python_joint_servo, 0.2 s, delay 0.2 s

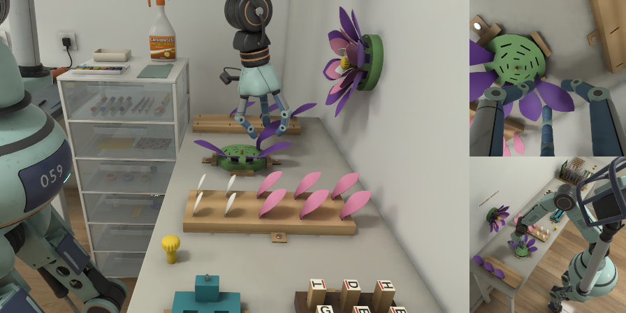R joints -23 33 110 -9 18 0, 463 209 76, 20 8 -98, 83 51 21, 50, tips 0 -32 146, 29 16 146, -29 16 147. Torso joints 290. Base. Camera 481 -534 365, -10 89 -44, 99 13 3
arm.servo_j([-0.410, 0.579, 1.928, -0.164, 0.310, 0.007])
arm.gripper.move(0.050)
arm.move_thumb(0.000, -0.032, 0.146)
arm.move_index(0.029, 0.016, 0.146)
arm.move_middle(-0.029, 0.016, 0.147)
torso.move(0.290)
base.move(0.000, 0.000, 0.000)

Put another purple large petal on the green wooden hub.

arm.servo_j([-0.410, 0.600, 1.927, -0.178, 0.292, 0.021])
arm.gripper.move(0.048)
arm.move_index(0.027, 0.016, 0.147)
arm.move_middle(-0.028, 0.016, 0.147)
